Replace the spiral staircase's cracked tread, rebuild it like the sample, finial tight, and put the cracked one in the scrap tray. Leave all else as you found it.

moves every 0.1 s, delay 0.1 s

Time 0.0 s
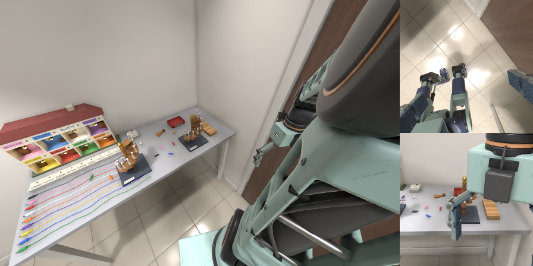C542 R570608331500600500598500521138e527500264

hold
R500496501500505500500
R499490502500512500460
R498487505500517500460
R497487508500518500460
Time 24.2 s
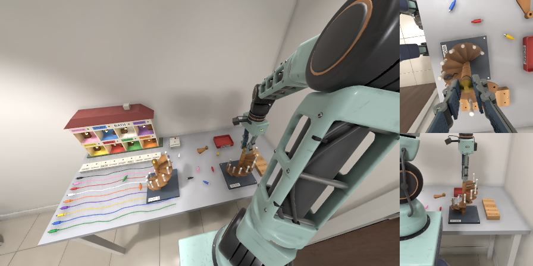C542 R554622360500600500458500591023e542505287

R500497500500456500500
R500497500500469500500
R500497500500483500500
hold
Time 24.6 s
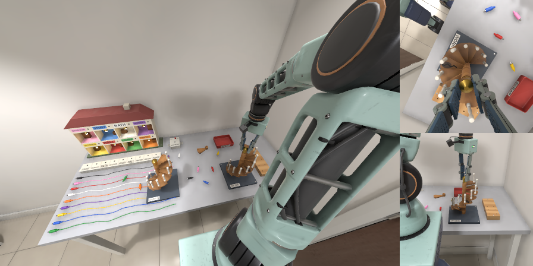C542 R554622360500600500415500552023e544505286

R500497500500499500500
hold
R500497500500500500510
hold
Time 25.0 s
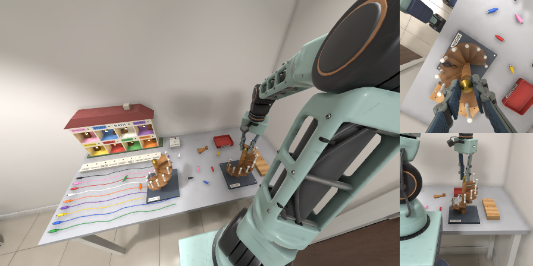C542 R554622360500600500414500550023e544505286

hold
hold
R500501499500504500500
R500501499500523500500
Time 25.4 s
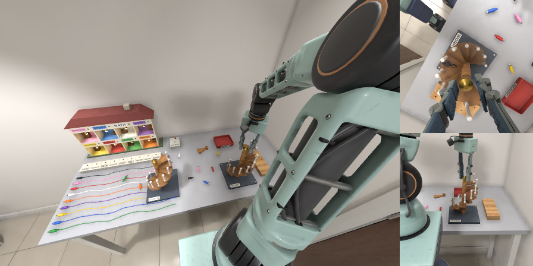C542 R554621361500600500414500551033e544505286

R500500499500543500500
R499500500500553501500
R499501500500555501500
R500501500500556500500
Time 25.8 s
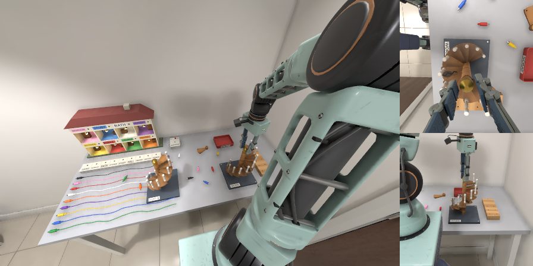C542 R554621360499600500461500592033e542505286

R500500500499555500500
R500500500499556500500
R500500500500555500500
R500500500500555500500
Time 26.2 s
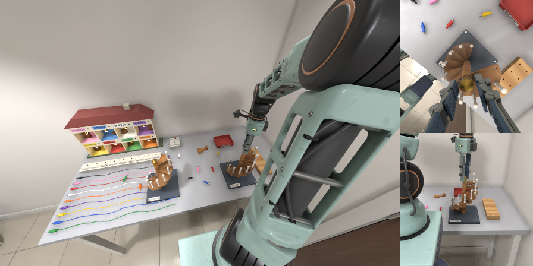C542 R554621360499600500542501591033e540505287

R500500500500555500500
R500500501500555500500
R500500500500556500500
R500500500500555500500
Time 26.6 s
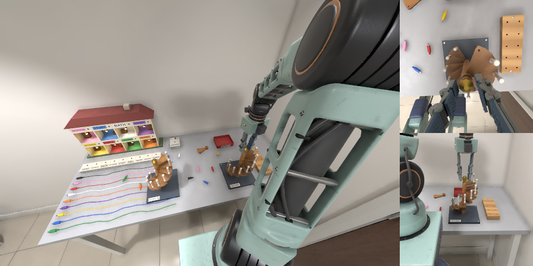C542 R554621361499600500595501531033e538504288

R500500500499555500500
R500500500499555500500e500500501
R500501500500556500500
R500500499500555500500
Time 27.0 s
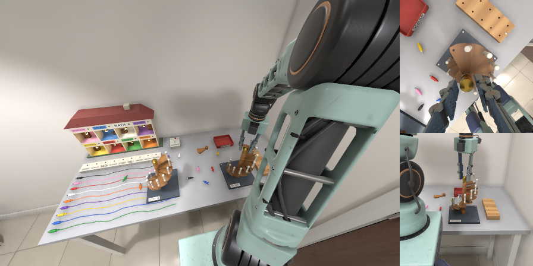C542 R554621361499600500587501451033e537504288

R499500500500555500500
R500500500500555500500
R500500500500555500500
R500500500500554500500
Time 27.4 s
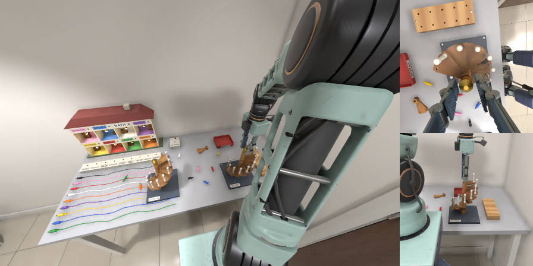C542 R554621360499600500523500403033e535504289

R500500500500555500500
R500501500500556500500
R500501500499555500500
R500500500499555500500
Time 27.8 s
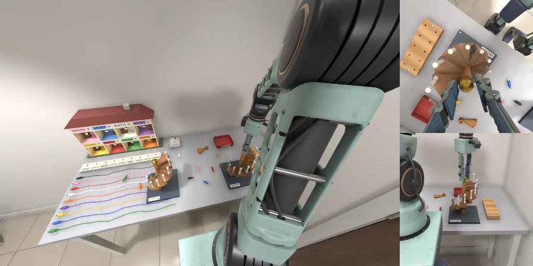C542 R554622360499600500444500417033e533504289

R500500500500553500500
R500500500500544499500
R500500500500531499500
R500500500500517500500
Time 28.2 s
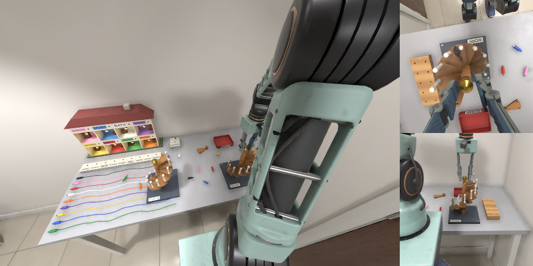C542 R554622361500600500404499474033e531504290

hold
hold
R500500500500500500467
hold
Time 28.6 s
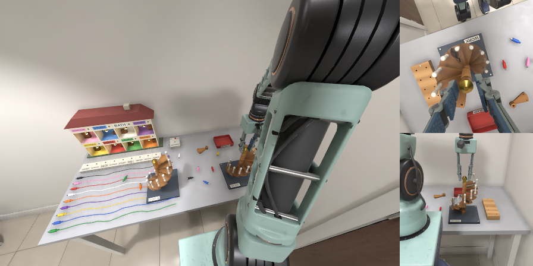C542 R554622360499600500401499483033e531504290

hold
hold
hold
hold
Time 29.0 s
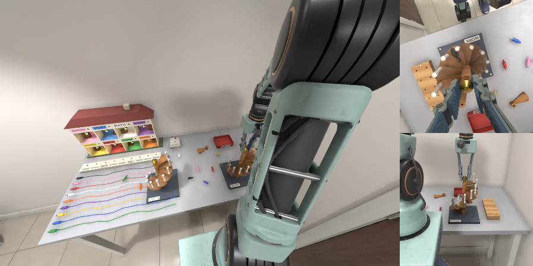C542 R554622360499600500401499483023e531504290

R499500500500496500500
R499500500500477500500
R499500500500456500500
R499499500500447500500
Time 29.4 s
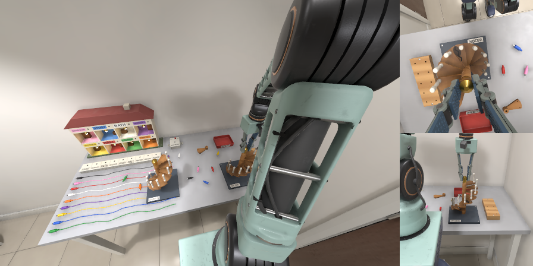C542 R554622360499600500408499461023e531504290

R499499500500445500500
R499499500500445500500e507500497
R499499500500445500500
R499499500500444500500
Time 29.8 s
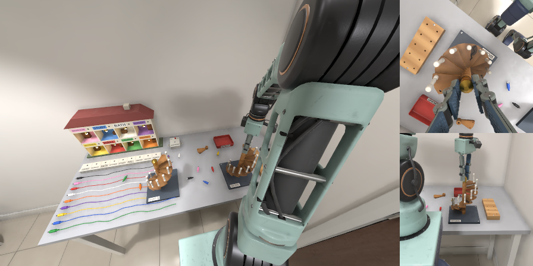C542 R554621360500600500466500406023e533504289

R499499500500444500500
R499499500500445501500
R499499499500445501500
R499499499500445500500
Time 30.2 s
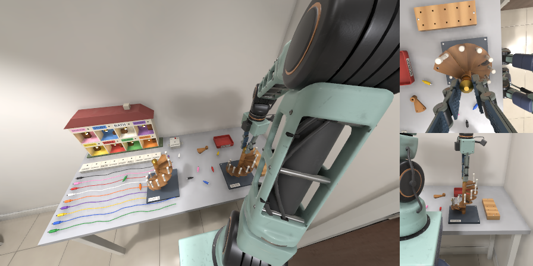C542 R554621361500600500546500411023e535504289

R499498499500445500500
R499498499500444501500
R499498499500445500500
R499498499500446500500
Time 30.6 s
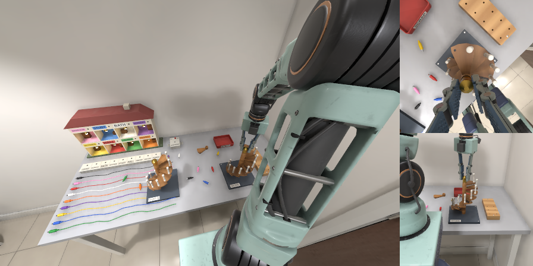C542 R554621361500600500597500474023e536504288

R500498499500445500500
R500498499500445500500
R500498499499445500500
R500498499500444500500
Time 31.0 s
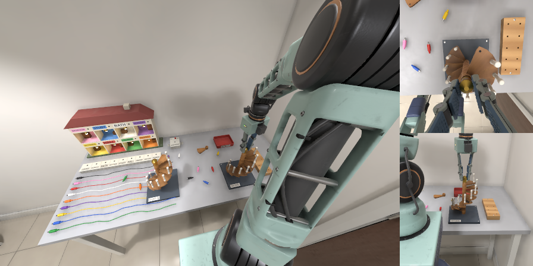C542 R554621361500600500585500553023e538504288

R500498499500444500500e507500497
R500497499500445500500
R500497499500445500500
R500497499500445500500
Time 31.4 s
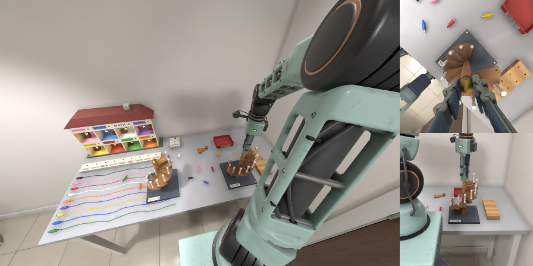C542 R554621360499600500518500598023e540504287

R501497500500444500500
R500497500500445500500
R500497500500448500500
R500497500500457500500
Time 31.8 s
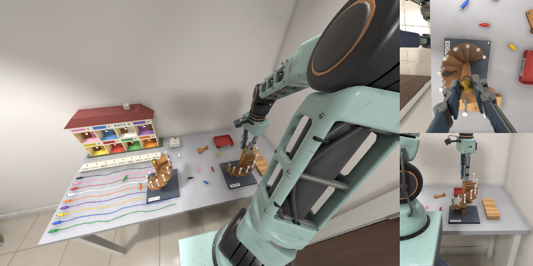C542 R554621360499600500440500580023e542505286

R500497500500468500500
R500497500500482500500
hold
hold
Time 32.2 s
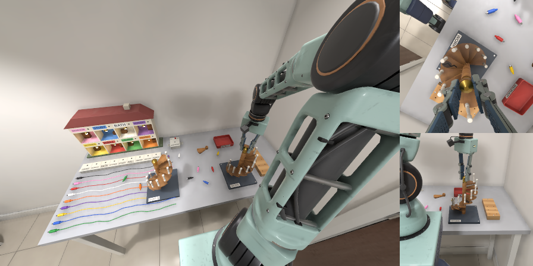C542 R554621360499600500414499550023e543505286

R500497500500500500510
hold
hold
hold
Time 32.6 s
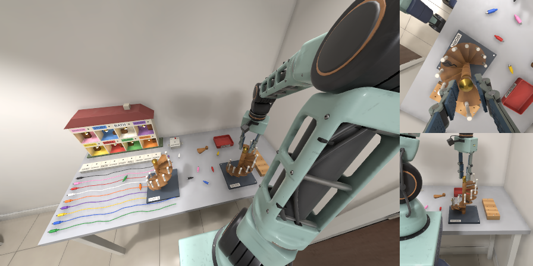C542 R554620361499600500413499550033e543505286

R500501500500504500500
R500501499500523500500
R500500499500544500500
R500500500500553500500
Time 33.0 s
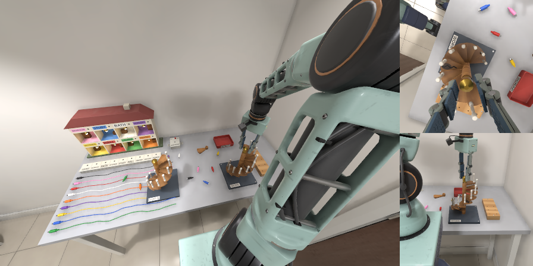C542 R554621360499600500428499569033e543505286

R500500500500555500500
R500500500500556500500
R500500500499556500500
R500500500499555500500
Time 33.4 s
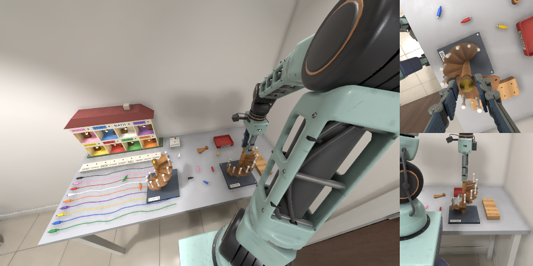C542 R554621360499600500502500600033e540504287

R500500500500555500500
R500500500500555500500
R500500500500556500500
R500501500500555500500
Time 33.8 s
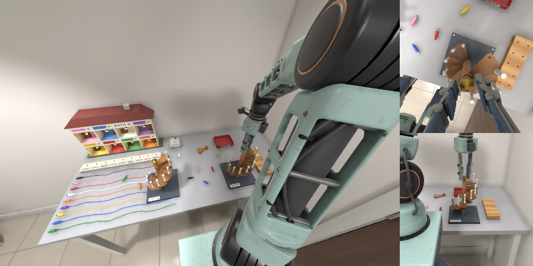C542 R554621361499600500575501566033e538504288

R500500500500554500500e499500500
R500500500500554500500
R500500500500555500500
R500500500500555500500
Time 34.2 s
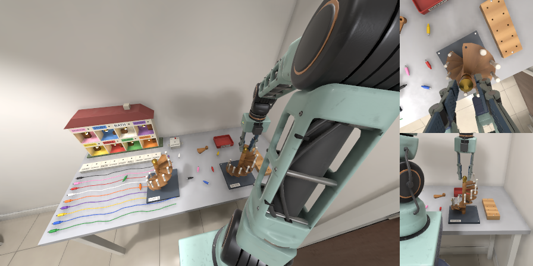C542 R554621360499600500599501490033e537504288

R500500500499555500500
R500501500500555500500
R500501500500555500500
R500500500500555500500
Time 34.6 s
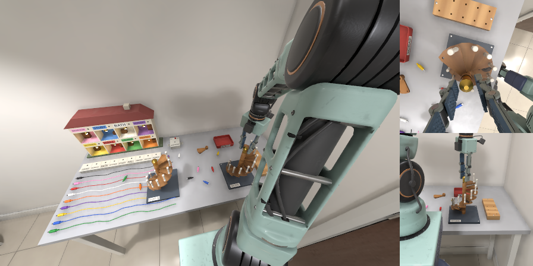C542 R554621360499600500560500420033e535504288

R500500500500554500500
R500500500500554500500
R500500500500556500500
R500500500500555500500
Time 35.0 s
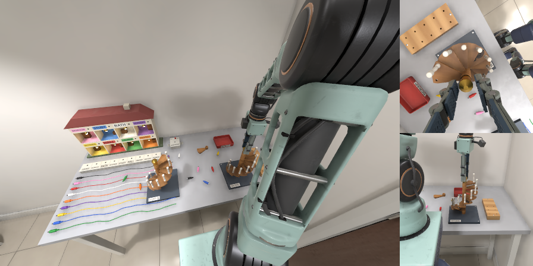C542 R554621361499600500482500402033e534504289

R500500500500555500500
R500500500500555500500
R500501500500553500500
R500501500499543500500
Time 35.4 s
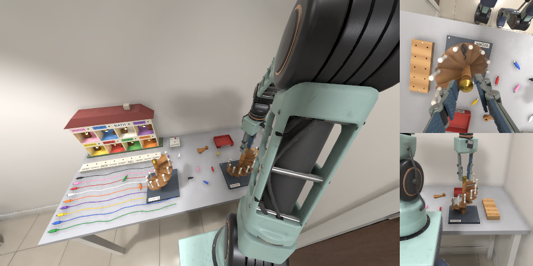C542 R554621361499600500416499446033e532504289

R500500500499532500500
R500500500500517500500
hold
R500500500500501500500
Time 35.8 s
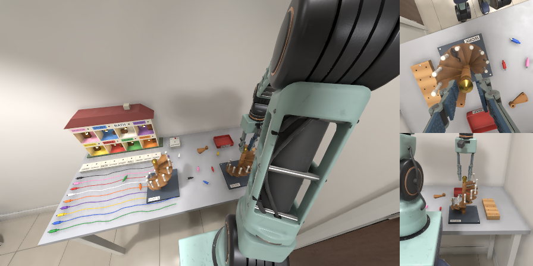C542 R554621360499600500401499483033e531504290

R500499500500500500467
hold
R500500500
hold
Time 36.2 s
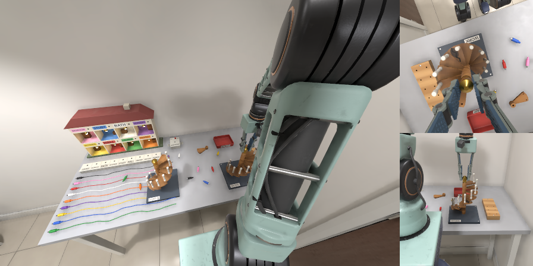C542 R554621360499600500401499483024e531504290

hold
hold
R499500500500497500500
R499500500500479500500e505500498
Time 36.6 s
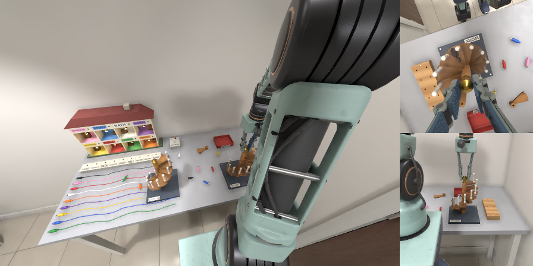C542 R554621361499600500402499483023e531504290

R499500500500459500500
R499500500500450500500
R499500500500448500500
R499500500500448500500
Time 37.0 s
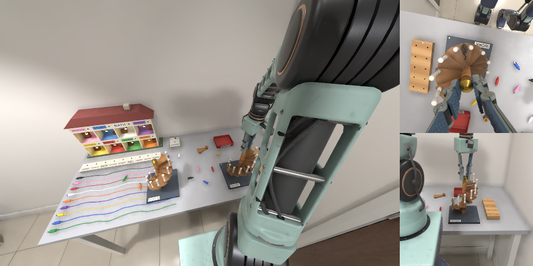C542 R554621360499600500428499431023e533504289

R499499500500448500500
R499499500500448500500
R499499500500448500500
R499499500500448500500
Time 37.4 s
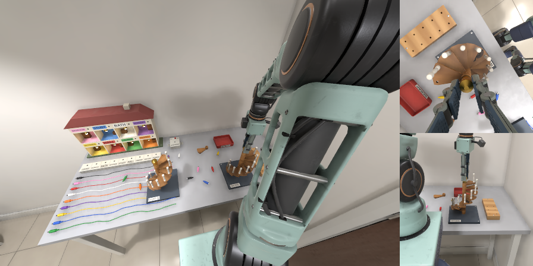C542 R554621361500600500496500400023e534504289

R499499500500448501500
R499499499500448501500
R499498499500449500500
R499498499500449500500
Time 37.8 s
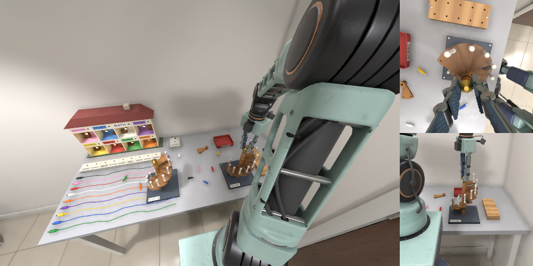C542 R554621360500600500568500426023e535504288

R499498499500448501500
R499498499500448501500
R499498499500448500500
R500498499500448500500
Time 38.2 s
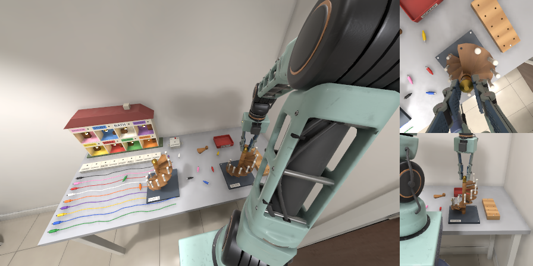C542 R554621361500600500600500495023e536504288

R500497499500448501500e507500498
R500497499500449500500
R500497499500449500500
R500497499499449500500
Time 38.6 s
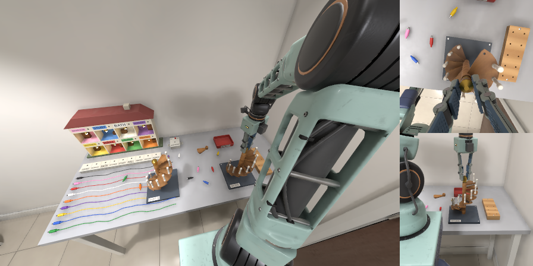C542 R554621360500600500575500566023e538504287

R500497499500448500500
R500497499500449500500
R500496500499449500500
R500496500500448500500
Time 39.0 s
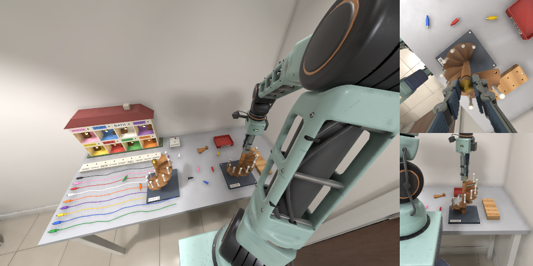C542 R554621360500600500508500600023e540504287

R500496500500450500500
R500498500500460500500
R500501500499471500500
R500500499500484500500
